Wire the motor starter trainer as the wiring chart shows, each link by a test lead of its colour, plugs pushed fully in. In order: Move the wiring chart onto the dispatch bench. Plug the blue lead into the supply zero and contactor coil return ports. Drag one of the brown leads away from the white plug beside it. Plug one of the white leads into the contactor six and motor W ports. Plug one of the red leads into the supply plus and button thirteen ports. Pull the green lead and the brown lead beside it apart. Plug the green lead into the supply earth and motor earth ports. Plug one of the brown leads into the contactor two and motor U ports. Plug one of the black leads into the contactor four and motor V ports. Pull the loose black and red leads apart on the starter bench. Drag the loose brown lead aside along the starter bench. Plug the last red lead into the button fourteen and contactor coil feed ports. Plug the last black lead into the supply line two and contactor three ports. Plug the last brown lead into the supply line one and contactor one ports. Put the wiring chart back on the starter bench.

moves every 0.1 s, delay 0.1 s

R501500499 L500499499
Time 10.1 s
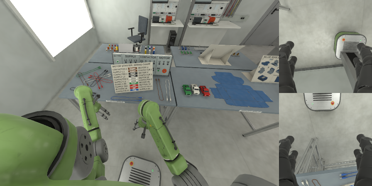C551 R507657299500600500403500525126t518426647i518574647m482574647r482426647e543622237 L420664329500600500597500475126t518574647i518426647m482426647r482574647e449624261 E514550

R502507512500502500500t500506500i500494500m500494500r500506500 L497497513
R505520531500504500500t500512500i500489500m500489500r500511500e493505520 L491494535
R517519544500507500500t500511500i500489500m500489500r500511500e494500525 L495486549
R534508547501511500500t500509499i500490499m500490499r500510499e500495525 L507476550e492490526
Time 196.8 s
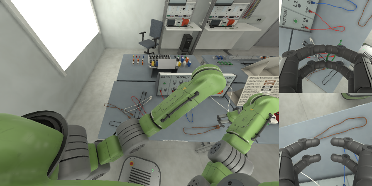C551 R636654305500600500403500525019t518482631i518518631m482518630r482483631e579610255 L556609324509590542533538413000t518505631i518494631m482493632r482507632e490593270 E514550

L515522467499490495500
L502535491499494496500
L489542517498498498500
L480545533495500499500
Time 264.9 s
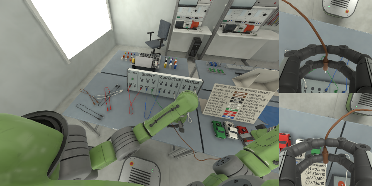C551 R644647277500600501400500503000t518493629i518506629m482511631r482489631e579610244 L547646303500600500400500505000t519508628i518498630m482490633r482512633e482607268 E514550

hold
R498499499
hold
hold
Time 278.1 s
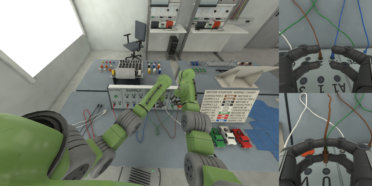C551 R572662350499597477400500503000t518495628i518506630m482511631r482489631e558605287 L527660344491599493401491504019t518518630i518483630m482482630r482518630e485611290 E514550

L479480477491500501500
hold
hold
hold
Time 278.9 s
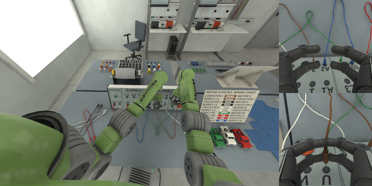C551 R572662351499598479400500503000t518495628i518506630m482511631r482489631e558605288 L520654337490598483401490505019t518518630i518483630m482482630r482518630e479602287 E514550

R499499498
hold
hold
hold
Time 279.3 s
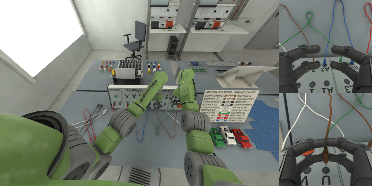C551 R572662351499598479400500503000t518495628i518506630m482511631r482489631e559605288 L520654337490598483401490505019t518518630i518483630m482482630r482518630e480602287 E514550

L499500499
R499499499
R499501503501501500500
R499504507
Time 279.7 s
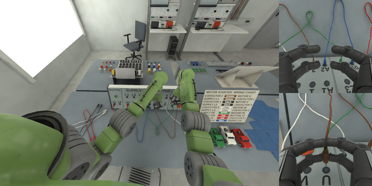C551 R572662351499598479400500503000t518495628i518506630m482511631r482489631e558605288 L520654337490598483401490505019t518518630i518483630m482482630r482518630e480602287 E514550

R499506509502501499500
R499506508
R500505506
R500504504
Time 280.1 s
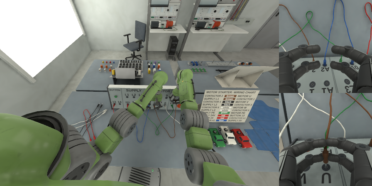C551 R572665355500598481400501504000t518495628i518507630m482511631r482489631e559606291 L520654337490598483401490505019t518518630i518483630m482482630r482518630e480603287 E514550

R499503503
R499501503
R500499504
R500497505r500517490
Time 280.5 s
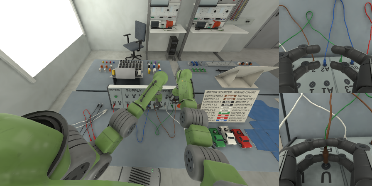C551 R572666358500598481400501504000t518495628i518507630m482511631r482489631e559606293 L520654337490598483401490505019t518518630i518483630m482482630r482518630e480603287 E514550

hold
hold
Rr500517490
hold
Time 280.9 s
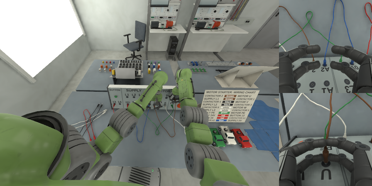C551 R572666359500598481400501504000t518495628i518507630m482511631r482489631e559605294 L520654337490598483401490505019t518518630i518483630m482482630r482518630e480603287 E514550

hold
R500499502
R500501505
R500501508
R499501509
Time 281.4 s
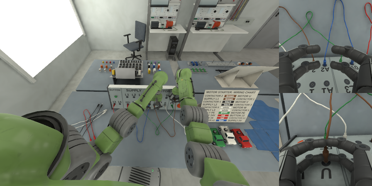C551 R572666360500598481400501504000t518495628i518507630m482511631r482489631e559605296 L520654338490598483401490505019t518518630i518483630m482482630r482518630e480603287 E514550

hold
hold
R500499504
hold
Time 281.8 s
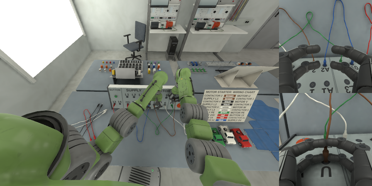C551 R572667362500598481400500504000t518495628i518507630m482511631r482489631e559604299 L520654338490598483401490505019t518518630i518483630m482482630r482518630e480603289 E514550

Lt500503500i500496500m500497500r500503500
R500499501t500501499i500493494m500488493r500512493 Lt500509500i500491500m500491500r500509500
R500499499t500493501i500503498m500498497r500501497 Lt500514502i500486501m500486501r500514501
Rt500488503i500510500m500505499r500494499 Lt500514506i500483508m500483508r500517508
R499498500t500488504i500511501m500506500r500493500 Lt500514511i500484513m500484513r500516513
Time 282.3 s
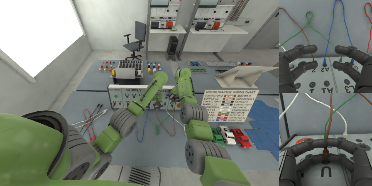C551 R572667362500598481400501504000t518493627i518507630m482512631r482489631e559604297 L520654338490598483401490505036t518527631i518474631m482474630r482526631e480603288 E514550

R499490498t500493502m500506500r500493500 Lt500509510m500489511
R499481494t500498500m500503500r500497500 L501498497500502499500
R499474483i500501500 L512496493500514497500t500502503i500499502r500501502
R501474470500502499500r500501500 L524495489500526494500
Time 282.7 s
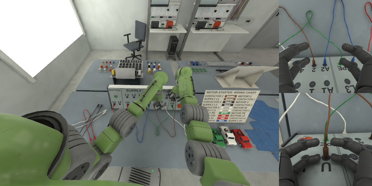C551 R572663360500598481400501504020t518482631i518517631m482518631r482482630e559603295 L520654337490598483401491506066t518541643i518458643m482458643r482542643e480602286 E514550

R510479464501513498500 L532495487500534493500t500500499
R521485465501525496500 L535494487501537493500t501500500
R529490468501534495500 L536494487501538493500
R533493472502538494500 L536495488501538493500t500501500
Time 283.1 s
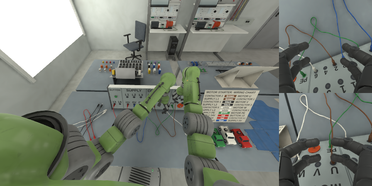C551 R576654349500599484402504522020t518482630i518518631m482518631r482483630e560605284 L533652333492599487413499549067t518541644i518458644m482458644r482542644e486604286 E514550

R533495473502539494500 L536495488501539493500
R533494473503539495500 L535494487501539494500
R533493473503540495500 L534493487502538494500
R533493472503540496500 L534494487502538494500
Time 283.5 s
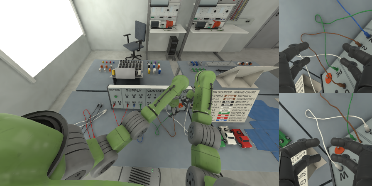C551 R590652337500599489429508570020t518482630i518518631m482518631r482483630e564609274 L548650329494600492453505588068t518542644i518458644m482458644r482542644e493607286 E514550

R532494472503539497500 L535494487502539495500
R532494473503539497500 L535494487503539496500
R532493474503539497500 L534494487503538496500
R532493474503539498500 L531495488503536496500
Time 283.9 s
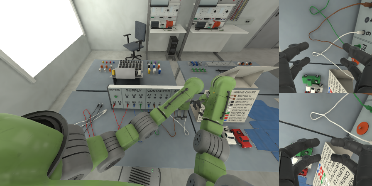C551 R604649327500600494479505598020t518482630i518518631m482518631r482483630e569611266 L563648324497600497508503600068t518542644i518458644m482458644r482542644e503608285 E514550

R532493474503539498500 L519496492502523497500
R530494475503536499500
R518495484502523499500e504484489 Le496480498
hold
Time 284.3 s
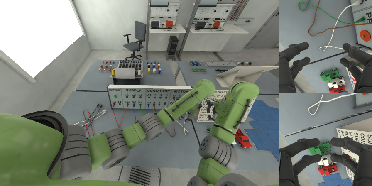C551 R618647316500600500534500594020t518482630i518518631m482518631r482483630e573612260 L572647321500600500541500591068t518542644i518458644m482458644r482542644e508608284 E514550

R498499499 L498498500
hold
hold
hold
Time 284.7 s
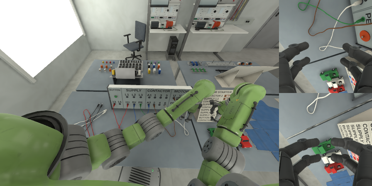C551 R620646315500600500541500591020t518482630i518518631m482518631r482483630e573608258 L573646321500600500541500591068t518542644i518458644m482458644r482542644e509608284 E514550

B498503501
B495508502
B492515503
B488521505
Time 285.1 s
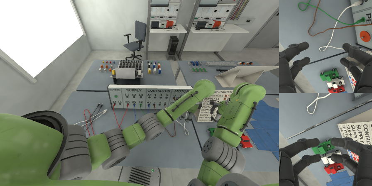C551 R619647315500600500541500591020t518482630i518518631m482518631r482483630e571608257 L572647321500600500541500591068t518542644i518458644m482458644r482542644e507608284 E514550

B484527507
B480533508
B477538509
B474543510
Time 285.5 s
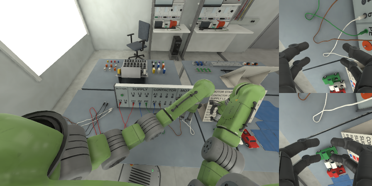C551 R619647315500600500541500591020t518482630i518518631m482518631r482483630e571608257 L572647321500600500541500591068t518542644i518458644m482458644r482542644e507608284 E514550

B472547512
B469551513
L497499499 B467555514
B465558514
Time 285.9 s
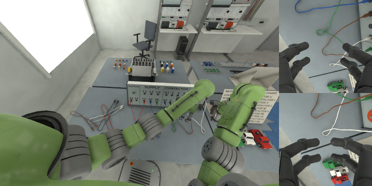C551 R619647315500600500541500591020t518482630i518518631m482518631r482483630e571608257 L572647321500600500541500591068t518542644i518458644m482458644r482542644e507608284 E514550

B464560515
B462562515
B461564515
B461565516
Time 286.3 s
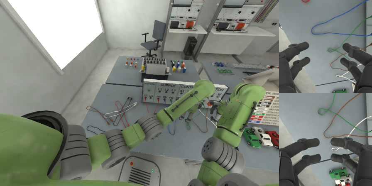C551 R620646315500600500541500591020t518482630i518518631m482518631r482483630e572608257 L572647321500600500541500591068t518542644i518458644m482458644r482542644e508609284 E514550

B461564516
B461564516
B461563516
B463561515
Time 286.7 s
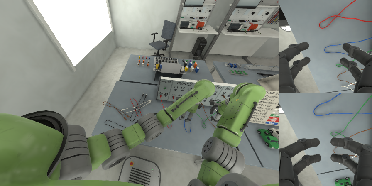C551 R620646315500600500541500591020t518482630i518518631m482518631r482483630e573608258 L572647321500600500541500591068t518542644i518458644m482458644r482542644e508608284 E514550

B465559514
B466556514
B468553513
B470549512
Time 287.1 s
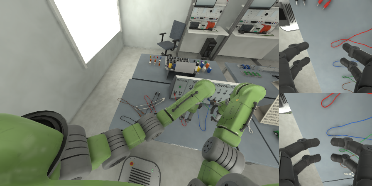C551 R620646315500600500541500591020t518482630i518518631m482518631r482483630e573608258 L573647321501600500541500591068t518542644i518458644m482458644r482542644e509608284 E514550

B474545511
B476540510
B479534508
B482529507
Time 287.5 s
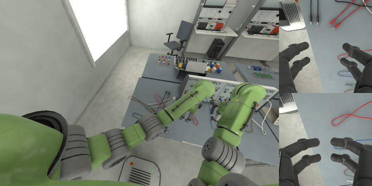C551 R620646315501600500541500591020t518482630i518518631m482518631r482483630e574608258 L573646321501600500541500591068t518542644i518458644m482458644r482542644e510608285 E514550

B487523506
B490517504
B493511503
hold
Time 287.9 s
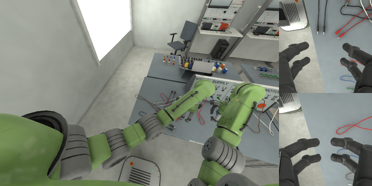C551 R620646315501600500541500591020t518482630i518518631m482518631r482483630e574608258 L573646321501600500541500591068t518542644i518458644m482458644r482542644e510608285 E514550

hold
hold
hold
hold
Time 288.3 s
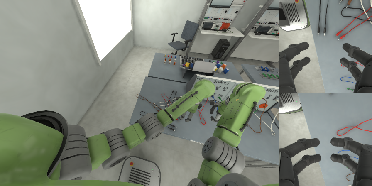C551 R620647315500600500541500591020t518482630i518518631m482518631r482483630e573608258 L573647321500600500541500591068t518542644i518458644m482458644r482542644e509608284 E514550

hold
R496525500t500498500i500503500m500502500r500497500e501501501 L496524500e497512500
R497553502500501500500t500492500i500508500m500508500r500492500e498501498 L497551502500501500500e495524499
R497567504t500487501i500513500m500513500r500487501 L497565504
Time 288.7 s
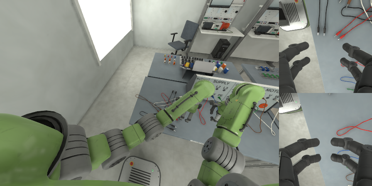C551 R620650315500600499541500591021t518482630i518518631m482518631r482482630e572608258 L572650321501600500541500591068t518542644i518458644m482458644r482542644e508610284 E514550

R498562505 L499563504
R498540503m500506500 L499558503
R499514500r500497500 L498549501501501499500
Re500526500 L497529499
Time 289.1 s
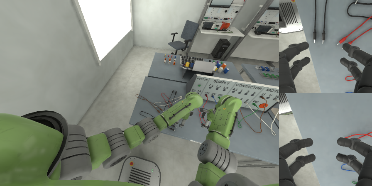C551 R619674316499600499542501591045t518469631i518530631m482530631r482470631e570615256 L572676323499600499541501591068t518542644i518458644m482458644r482542644e506620284 E514550

R498498498501501499500 L497510498
hold
hold
hold
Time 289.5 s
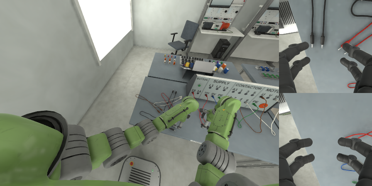C551 R619674317500600500543500590047t518469631i518531631m482531631r482469631e570615256 L572683323500600500542500591068t518542644i518458644m482458644r482542644e505622283 E514550

hold
hold
R498499499 L499499500
hold
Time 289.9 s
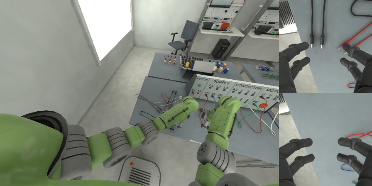C551 R619674317500600500543500590047t518469631i518531631m482531631r482469631e570615256 L572683323500600500542500591068t518542644i518458644m482458644r482542644e505622283 E514550

hold
hold
L493512505500502500500
L488525511500504500500
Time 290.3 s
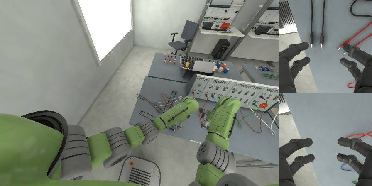C551 R619674317500600500543500590047t518469631i518531631m482531631r482469631e570615256 L572683323500600500542500591068t518542644i518458644m482458644r482542644e505622284 E514550

L486531514500504500500
L488529513501504500500
L491525508
L495520503
